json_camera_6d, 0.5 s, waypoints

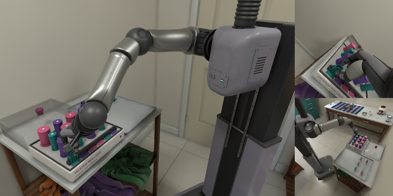R -243 168 609, -9 86 50, -84 -33 43, 10, tips 13 23 104, 13 55 106, 5 37 62, -8 34 55. Base. Camera 521, 1 -89 -45
{"arm": {"position": [-0.243, 0.168, 0.609], "rotation": [-0.535, 0.378, -0.755, -0.840, -0.333, 0.429], "gripper": 0.010, "thumb": [0.013, 0.023, 0.104], "index": [0.013, 0.055, 0.106], "middle": [0.005, 0.037, 0.062], "ring": [-0.008, 0.034, 0.055]}, "base": [0.000, 0.000, 0.000]}

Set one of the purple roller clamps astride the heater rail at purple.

{"arm": {"position": [-0.244, 0.123, 0.607], "rotation": [-0.535, 0.378, -0.755, -0.840, -0.333, 0.429], "gripper": 0.011, "thumb": [0.013, 0.023, 0.104], "index": [0.013, 0.056, 0.106], "middle": [0.005, 0.037, 0.062], "ring": [-0.008, 0.034, 0.055]}, "base": [0.000, 0.000, 0.000]}
